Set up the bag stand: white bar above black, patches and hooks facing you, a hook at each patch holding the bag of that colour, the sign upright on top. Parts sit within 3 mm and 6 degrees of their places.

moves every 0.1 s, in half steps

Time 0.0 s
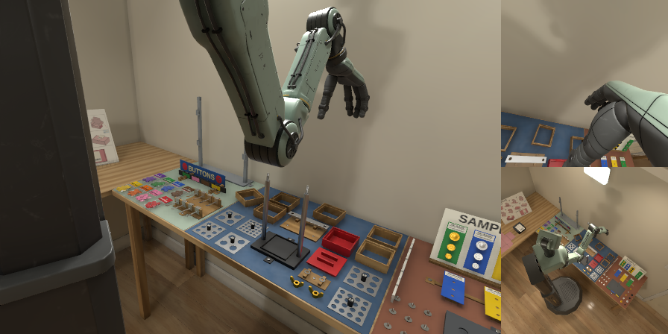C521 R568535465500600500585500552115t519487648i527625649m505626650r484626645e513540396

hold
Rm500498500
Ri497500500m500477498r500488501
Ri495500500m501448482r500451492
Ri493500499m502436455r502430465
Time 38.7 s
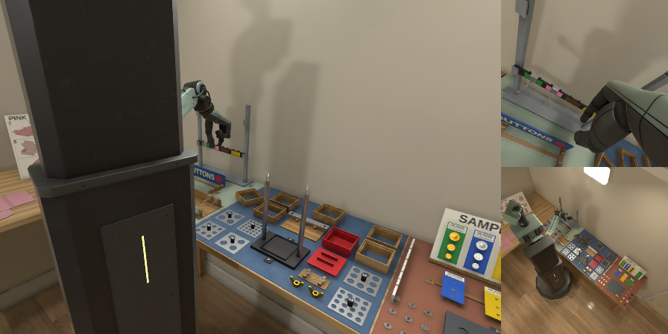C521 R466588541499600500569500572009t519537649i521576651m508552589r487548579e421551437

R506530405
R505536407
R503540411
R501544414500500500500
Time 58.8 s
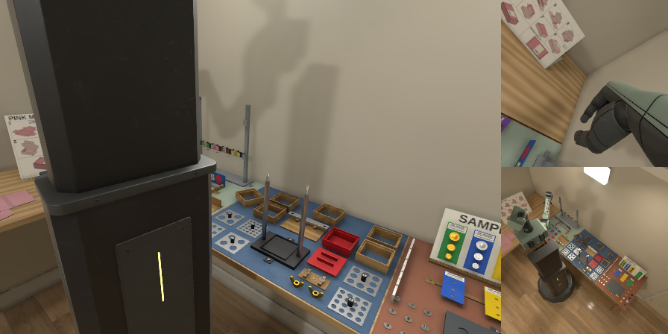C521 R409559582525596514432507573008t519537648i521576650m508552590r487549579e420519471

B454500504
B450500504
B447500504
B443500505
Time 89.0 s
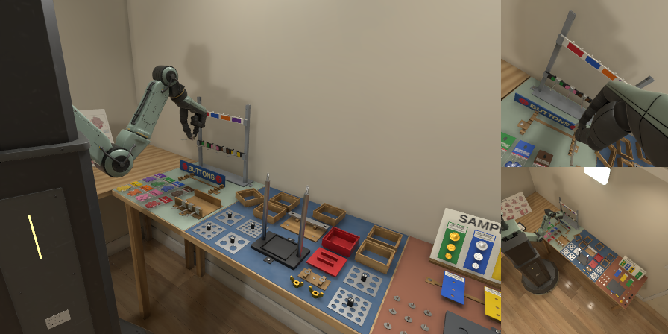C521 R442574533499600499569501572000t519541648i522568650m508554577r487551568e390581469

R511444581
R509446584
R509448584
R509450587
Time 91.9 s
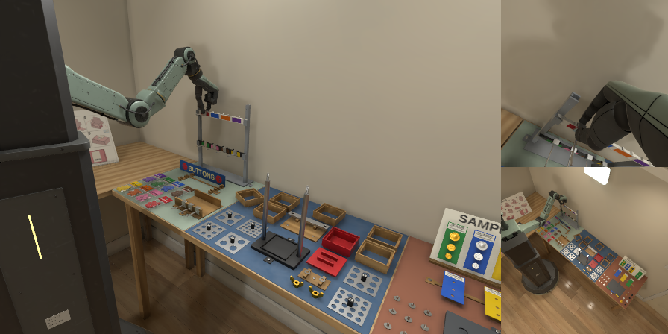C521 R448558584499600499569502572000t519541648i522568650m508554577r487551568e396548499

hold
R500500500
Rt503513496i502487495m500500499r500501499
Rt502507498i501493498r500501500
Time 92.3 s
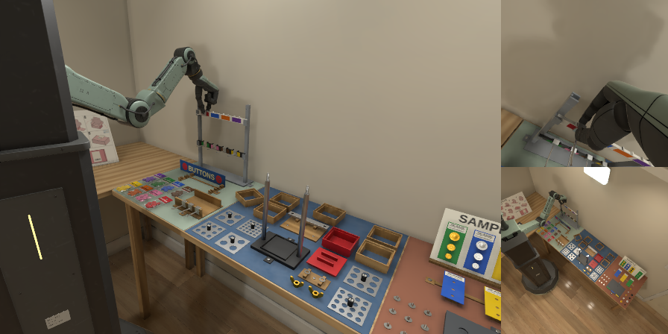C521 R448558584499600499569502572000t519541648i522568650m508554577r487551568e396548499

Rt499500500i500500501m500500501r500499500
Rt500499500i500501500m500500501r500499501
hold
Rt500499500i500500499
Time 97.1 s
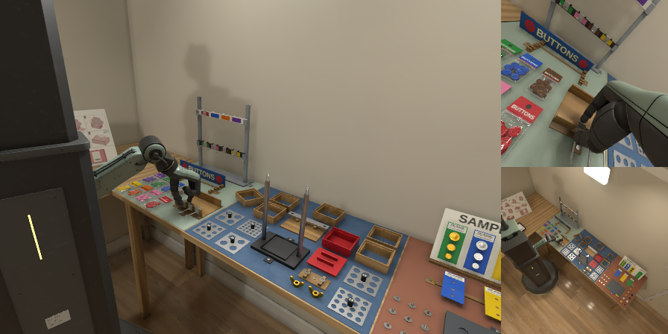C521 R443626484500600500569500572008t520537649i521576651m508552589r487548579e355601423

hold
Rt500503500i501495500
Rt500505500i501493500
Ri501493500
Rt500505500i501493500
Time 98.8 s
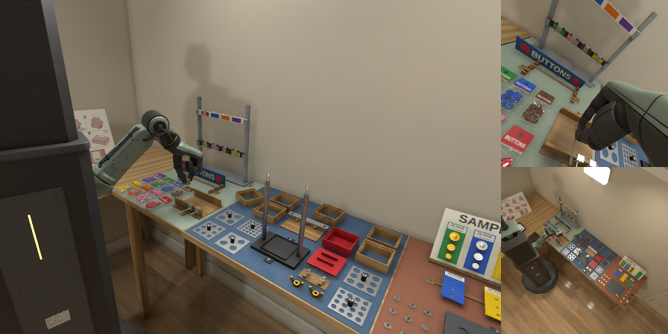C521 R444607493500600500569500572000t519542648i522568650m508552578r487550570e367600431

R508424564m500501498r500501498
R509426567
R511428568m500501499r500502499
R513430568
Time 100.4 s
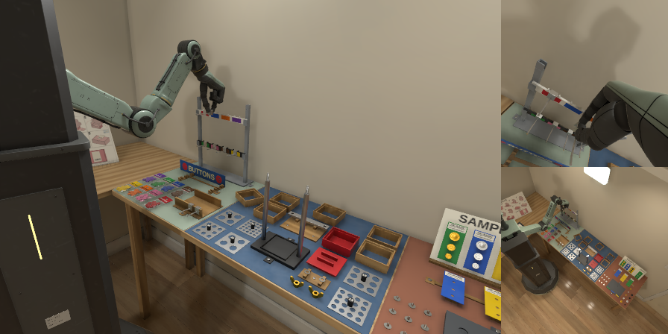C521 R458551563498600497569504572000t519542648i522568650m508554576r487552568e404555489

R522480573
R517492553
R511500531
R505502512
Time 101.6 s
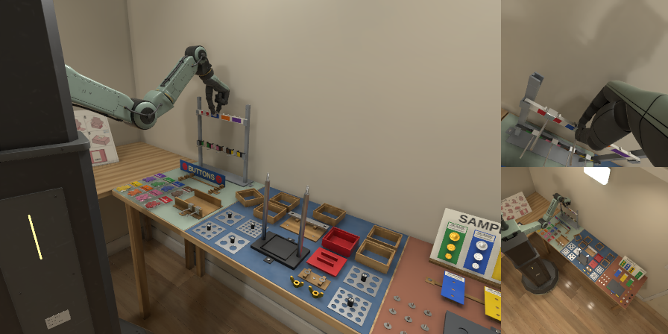C521 R462557574499600498569502572000t519542648i522568650m508554576r487552568e404548494

R498512499
Rt502513496i502487496
hold
hold
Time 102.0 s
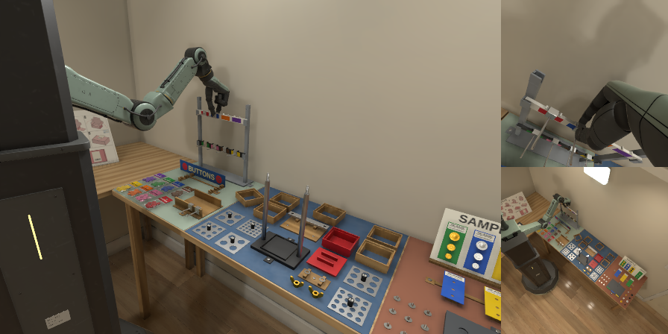C521 R461558574499600498569502572000t519542648i522568651m508554576r487552568e403549493

hold
R499502502
hold
hold
Rt502509498i502490497
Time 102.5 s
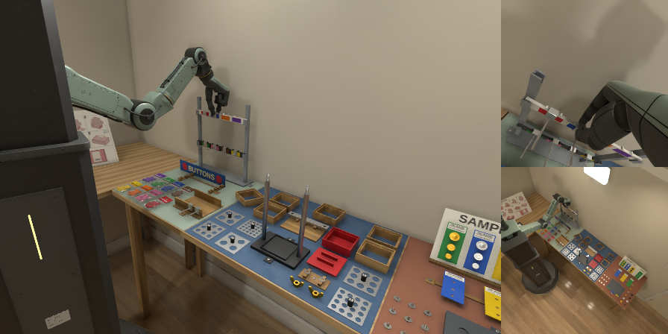C521 R461558574499600498569502572000t519542648i522568651m508554576r487552568e403549493

Rt501503499i501497499
Rt500499500i500501500
hold
Rt500499500
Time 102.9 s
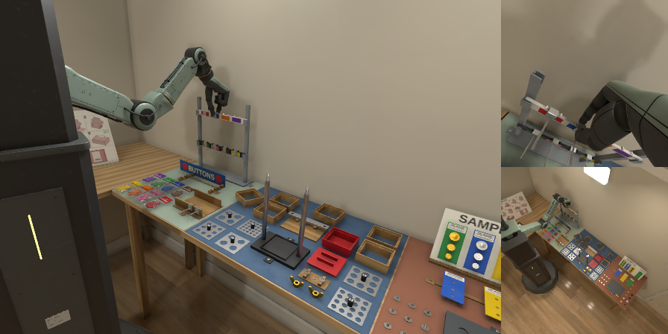C521 R461558574499600498569502572002t519540649i522569651m508554576r487552568e403549493

Ri500501500
Rt500497500i499503500
Rt500494500i498508499m500499503r500499503
Rt500494500i499506500m500497505r500499506
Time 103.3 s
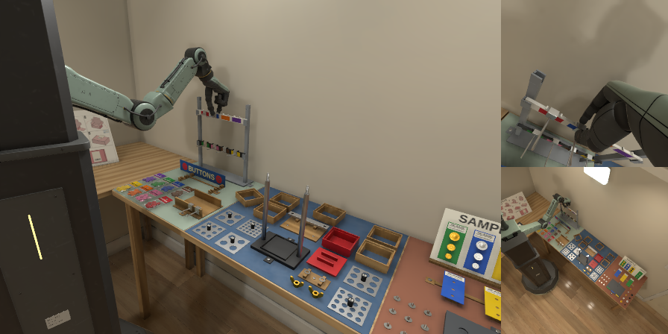C521 R461558574499600498569502572007t519537648i521573650m508553577r487552569e403549493

Rt501494500m500499508r500499506
R500496500m500500505r500499506
R500482500i500499499m500500503r500498505
R499466497t500501500m499500503r500498505
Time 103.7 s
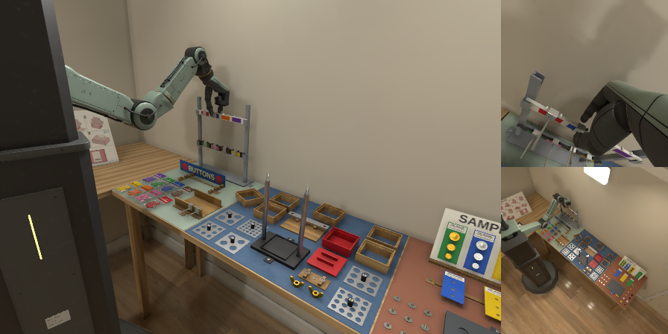C521 R461556574499600498569502572013t520532648i521576650m509552584r487550577e404548494

R500462488t499503500
R502468476t499504500m500500503
R504482452m500500503
R505496428t500502500
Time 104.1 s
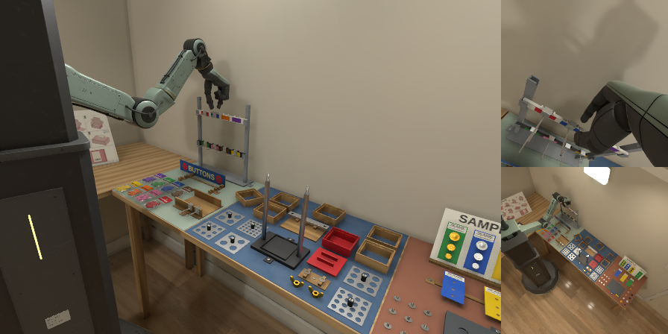C521 R462550568499600498569502572009t519535648i521576650m508551588r487548580e405548492

R504512413m500501502
R502524405
R500532404
R498538408500500500500
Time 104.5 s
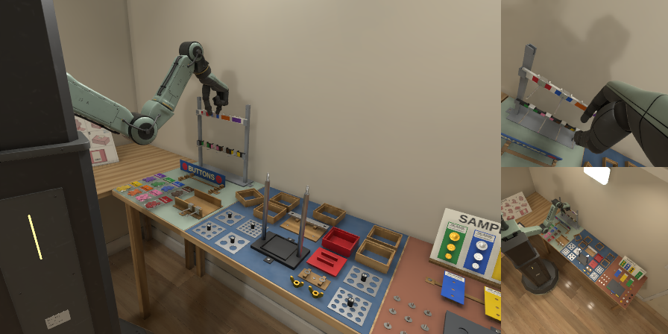C521 R462553551500600499569501572009t519536648i521576650m508552589r487548580e406560481

R497544409
R496548411
R495550413
R492552414
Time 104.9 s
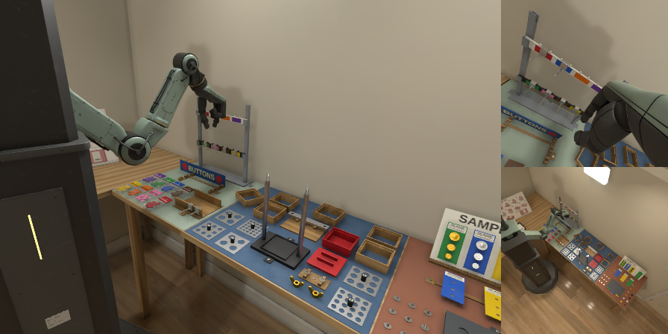C521 R461564529500600500570500572009t519536648i521576650m508552589r487548580e403574468

R490556415499500502500
R489558416
R489558419
R488560423
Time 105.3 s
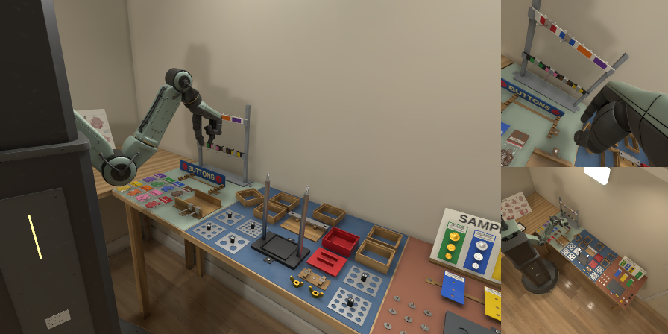C521 R459577510500600500569500572009t519536648i521576650m508552589r487548580e396585453

R487564424500500500500
R486566426
R484568430
R485568432
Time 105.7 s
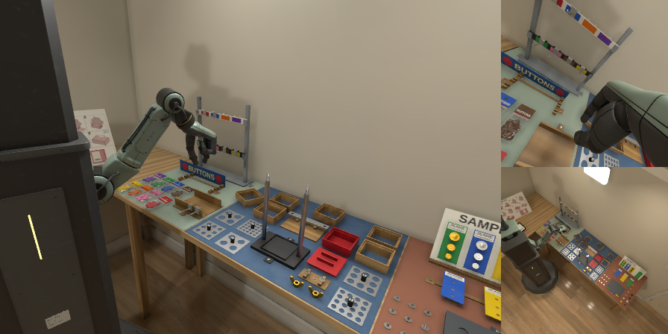C521 R456592493500600500569500572009t519536648i521576650m508552589r487548580e384594439

R484570437
R482568445
R485554460
R492538477
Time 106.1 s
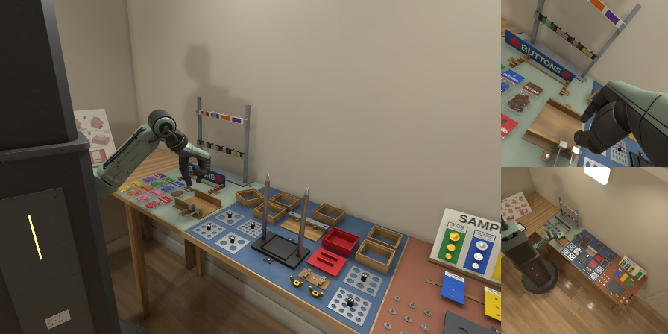C521 R452606481500600500569500572009t519536648i521576650m508552589r487548580e371599429

R496520491
R499506497
hold
R500500500
R500502500
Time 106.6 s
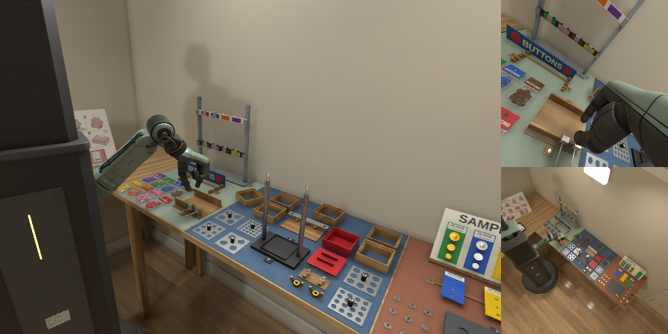C521 R452609480500600500569500572009t519536648i521576650m508552589r487548580e369600428

R499518497
R496536495
R493556492
R491568491
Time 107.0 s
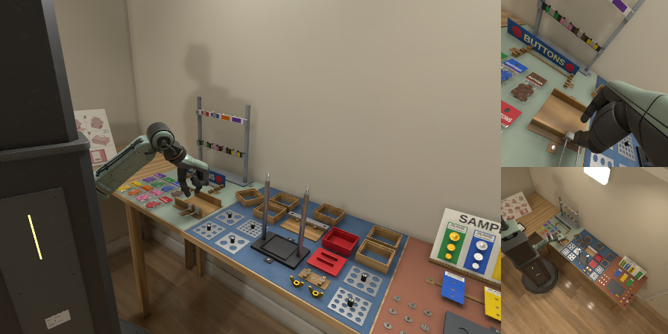C521 R451614479500600500569501572009t519536648i521576650m508552589r487548580e364601426

R494560494
R496542498
R500520500
R500506500
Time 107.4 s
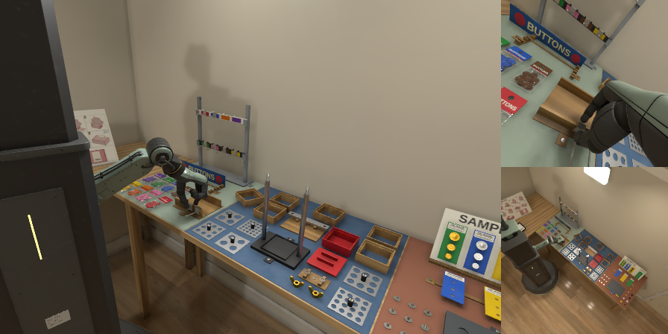C521 R450626478499600500569501572009t519536648i521576650m508552589r487548580e359601424

hold
hold
Rt500503500i500498500
Rt500504500i500497500
Rt500504500i500497500
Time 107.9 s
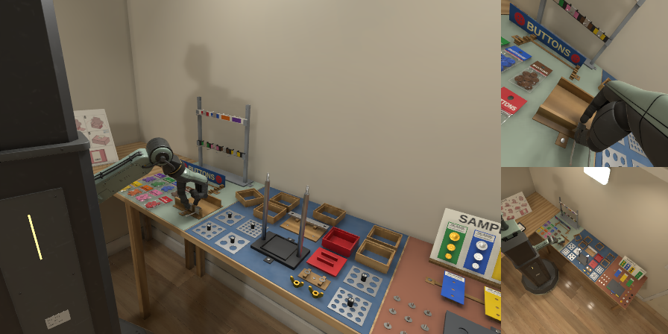C521 R450626478500600500569500572005t519539648i521574650m508552589r487548580e359601424

Rt500504500i500496500
Rt500504500i500496500
Rt500499500i500496500
Ri501496500
Rt500503499i500498499
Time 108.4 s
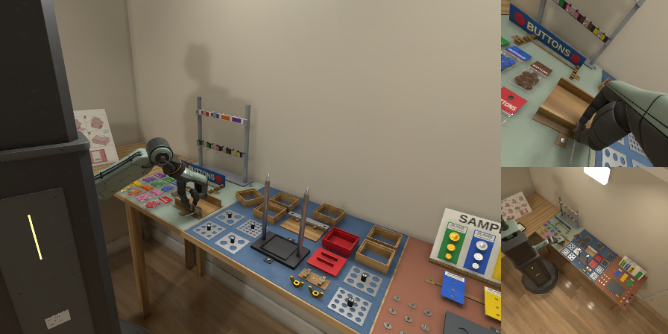C521 R450626478500600500569500572002t519540649i521570650m508552589r487548580e359601424

Rt501509498i501494498m500500498r500500498
Rt501514496i501490496m500499496r500500496
R500490500t501513496i502489496
R500470500m500500496r500500496
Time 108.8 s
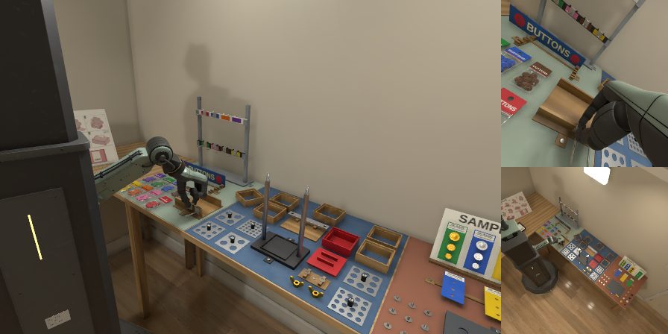C521 R450625478500600500570500572000t519542648i522569650m508552586r487548576e359601424

R502454505m500500496r500500497
R506446515m500500496r500500497
R511438531m500500496r500501497
R514426549
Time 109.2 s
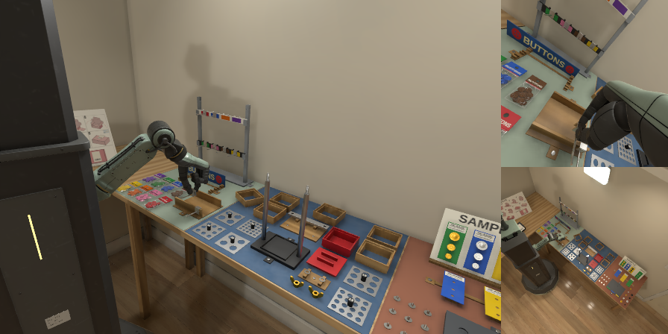C521 R452611483500600500570500572000t519542648i522569650m508552581r487549572e366600427

R519420561m500500496r500501497
R521420566
R520422568m500501497r500501497
R520424568
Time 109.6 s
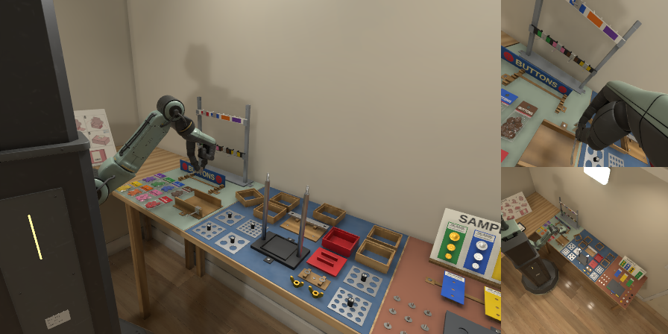C521 R456594498500600499570501572000t519543648i522569650m508553577r487550568e382595439

R521424571
R522426573m500501499r499501499
R522428573500500500500
R521430575
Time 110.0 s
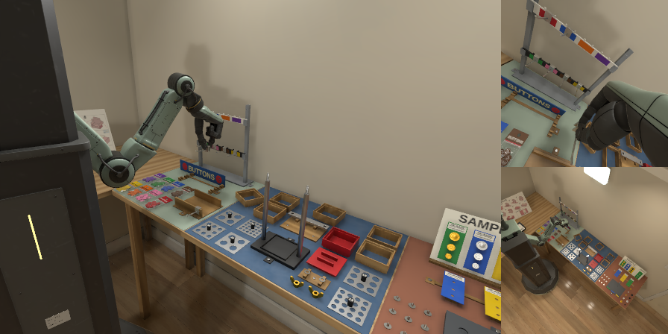C521 R461577514499600499570501572000t519543648i522569650m508554576r486551567e396585454

R522432576500500500500
R523434579
R522438580
R521442582
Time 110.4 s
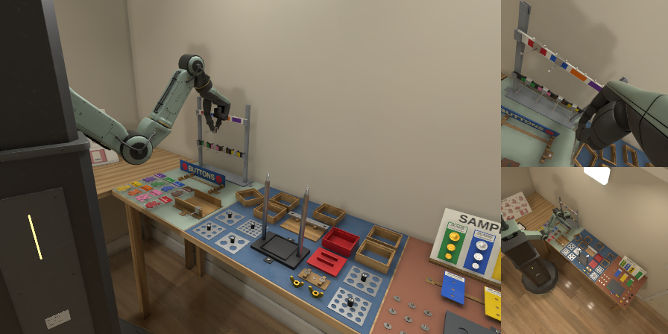C521 R466563532499600498570502572000t519543648i522569650m508554576r486551567e406571468

R522444585
R523448588
R524456590500500500500
R524464590
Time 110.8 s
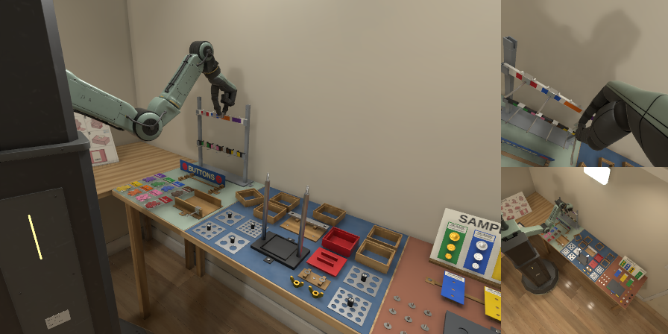C521 R472552552498600497570504572000t519543648i522569650m508554576r486551567e411555482

R520476579
R513488560
R509498534
hold
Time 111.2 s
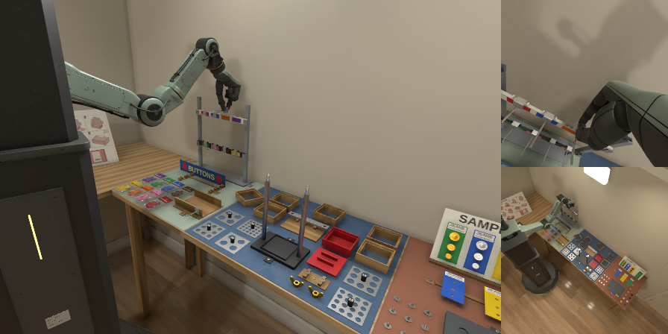C521 R474550563498600497570503572000t519543648i522569650m508554576r486551567e412544489

R502502501
hold
hold
R499512502
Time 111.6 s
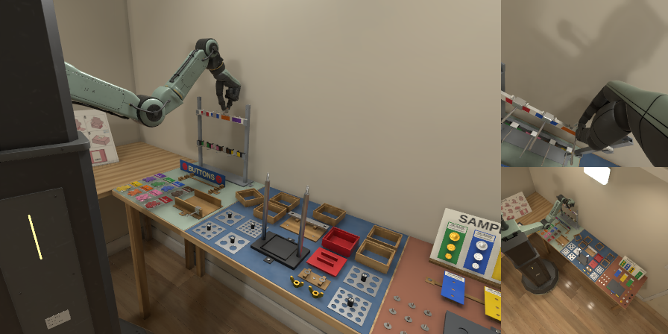C521 R474550564499600498570502572000t519543648i522569650m508554576r486551567e412545489

R500522504503502499500
R501528503
R500526500
R500522500
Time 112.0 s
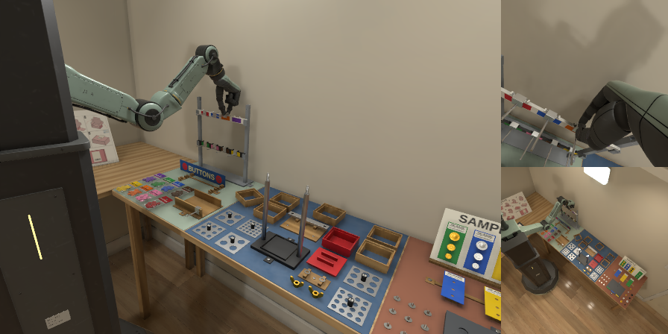C521 R474555564499600499570501571000t519542648i522569650m508554576r486551567e411548488

R500520500
R500514500
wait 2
Rt502509498i501492498
Rt500503499i500497499
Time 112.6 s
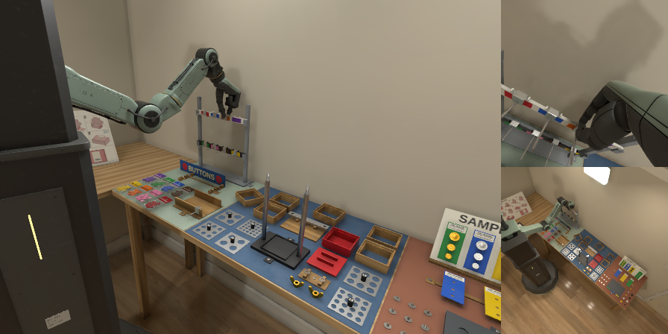C521 R474558564499600499570501571000t519542648i522569649m508554576r486551567e410549487

Rt500499500i500500499
R500502500i500501500
Rt500499500i500501500
Ri500501500
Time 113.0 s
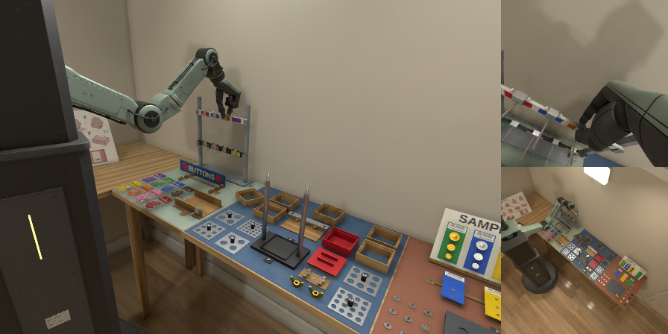C521 R474558564499600499570501571003t519540648i522570650m508554576r486551567e410549487

Rt500497500i500503500
hold
hold
hold
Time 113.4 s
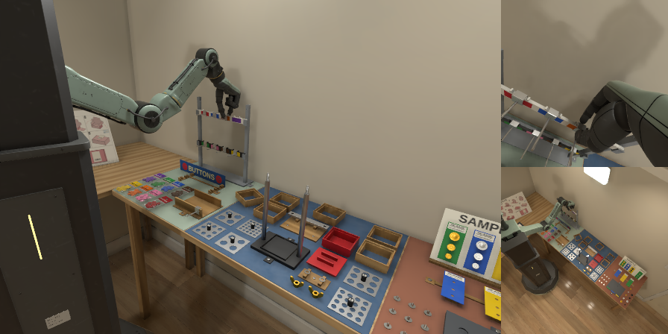C521 R474558564499600499570501571006t519538648i522573650m508554576r486551567e410550487

R500496500t501498500
R500480500
R499462497t500499500m500499503r500499504
R498458487498500499500i499502500m500500505r500499506
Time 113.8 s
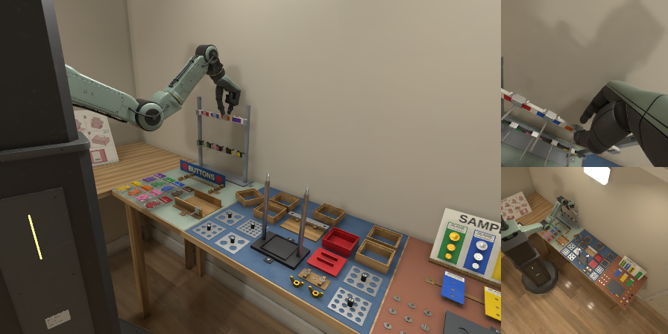C521 R475555564499600499570501571008t520537648i522573650m508554576r486551567e411547488

R496466470m500499509r501499506
R494482444499500497500r501499506
R491500420497500496500m499501505r500499506
R490518406496500498500m499500503r500499505
